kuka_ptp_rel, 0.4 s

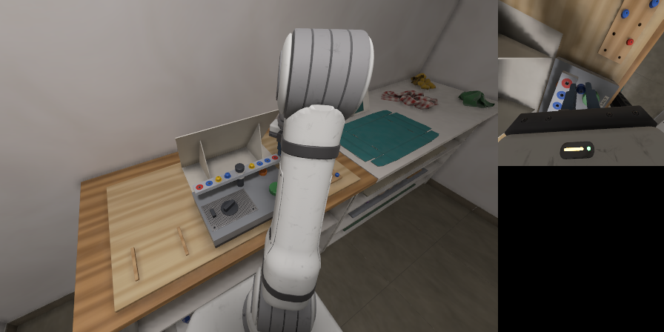R joints 36 15 108 0 56 24, 442 -282 177, 1 -1 -100, -86 -50 0, 17. Torso joints 504. Base. Camera -4 110 660, 64 -35 -69, -48 -88 0

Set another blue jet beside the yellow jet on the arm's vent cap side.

PTP_REL {A1 -8.08, A2 -2.62, A3 2.32, A4 -0.09, A5 0.32, A6 8.13}
GRIP(8.2)
